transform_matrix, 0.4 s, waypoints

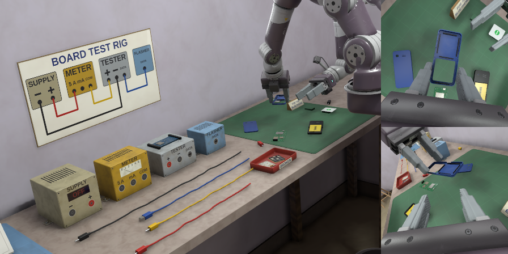R 414 -123 86, 39 86 -32, 85 -47 -22, 60. L 458 0 111, 15 -45 -88, -95 -32 0, 49. Base. Camera -439 1610 686, 60 -72 -33, -79 -60 -12
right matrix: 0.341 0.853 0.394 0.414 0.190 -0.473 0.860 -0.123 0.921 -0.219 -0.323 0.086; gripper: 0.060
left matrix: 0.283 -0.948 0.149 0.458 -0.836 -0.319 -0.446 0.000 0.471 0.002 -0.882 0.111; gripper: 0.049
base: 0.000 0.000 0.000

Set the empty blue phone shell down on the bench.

right matrix: 0.562 0.626 0.540 0.398 0.208 -0.739 0.641 -0.149 0.801 -0.248 -0.545 0.078
left matrix: 0.573 -0.758 0.312 0.490 -0.667 -0.652 -0.360 -0.038 0.476 -0.002 -0.879 0.071; gripper: 0.039
